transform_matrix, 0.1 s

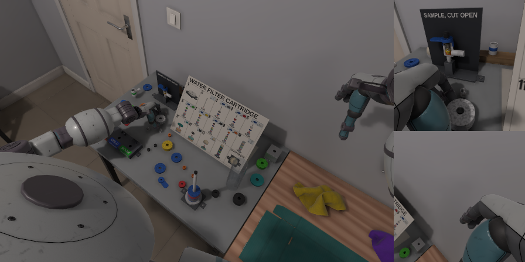R 616 -438 566, 0 0 -100, 100 0 0, 119, tips 21 -14 152, 30 130 154, 6 130 155. L 819 239 10, 12 -45 -88, -97 -26 0, 27, tips 24 -25 134, 25 -91 135, 9 -55 86. Base. Camera 69 -169 1063, 57 15 -81, 31 -95 4
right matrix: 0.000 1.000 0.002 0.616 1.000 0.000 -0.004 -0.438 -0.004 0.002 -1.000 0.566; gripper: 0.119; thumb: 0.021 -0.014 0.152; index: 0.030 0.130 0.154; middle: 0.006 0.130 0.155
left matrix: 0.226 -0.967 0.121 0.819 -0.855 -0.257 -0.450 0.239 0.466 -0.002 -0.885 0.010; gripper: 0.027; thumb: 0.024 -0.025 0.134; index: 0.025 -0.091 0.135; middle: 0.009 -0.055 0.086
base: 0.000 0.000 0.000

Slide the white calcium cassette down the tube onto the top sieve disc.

left matrix: 0.190 -0.976 0.102 0.804 -0.864 -0.216 -0.454 0.227 0.466 -0.002 -0.885 0.033; gripper: 0.012; thumb: 0.024 -0.029 0.132; index: 0.025 -0.088 0.134; middle: 0.009 -0.055 0.082
